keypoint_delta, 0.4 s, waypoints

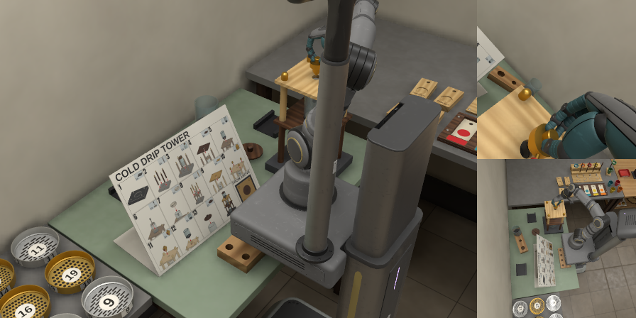R 214 844 1471, -1 100 2, -76 -2 65, 9, tips 12 29 104, 20 50 105, 5 52 105. Base. Camera 1237, 0 63 77, 100 1 0

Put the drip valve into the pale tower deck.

R504520495488499514503498503t503518493i498490496m500488494 B500500500
